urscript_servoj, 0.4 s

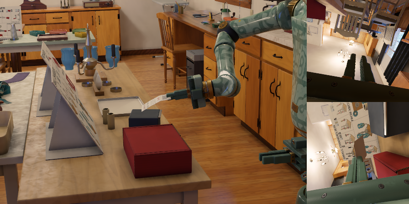R joints 78 41 -119 114 4 -100 59, 540 -194 162, 99 -3 -16, -16 0 -99, 0. L joints 0 65 -71 126 -47 -102 152, 321 314 120, 99 15 -2, -15 99 -2, 12. Torso joints 363. Base. Camera 642 1563 630, -2 -96 -27, -100 3 -3
servoj([1.3592, 0.7191, -2.0843, 1.9909, 0.0726, -1.7422, 1.0380]) # right
rq_move(255) # right
servoj([0.0044, 1.1399, -1.2457, 2.1915, -0.8238, -1.7802, 2.6503]) # left
rq_move(227) # left
set_torso([0.363])
set_base([0.000, 0.000, 0.0000])

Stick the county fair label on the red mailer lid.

servoj([1.3365, 0.4431, -2.0219, 1.8577, 0.1714, -1.7374, 0.9681]) # right
servoj([0.0048, 1.1379, -1.2465, 2.1869, -0.8251, -1.7785, 2.6521]) # left
set_torso([0.364])
set_base([0.000, 0.000, -0.0002])
